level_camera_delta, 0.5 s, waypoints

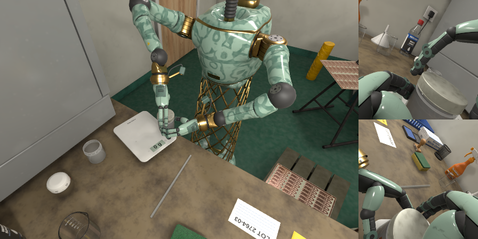R -60 493 494, 0 100 1, -1 1 -100, 77, tips 13 -5 104, 18 84 106, 3 84 105. L -54 536 491, -83 26 50, 51 0 86, 52, tips 12 -7 104, 18 -71 105, 4 -72 105. Camera 607, -1 72 69, 100 2 0

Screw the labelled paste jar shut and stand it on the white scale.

R500500500499444500501t500500500i500500500m500500500 L500500498500525500486t504466492i499522497m500514497
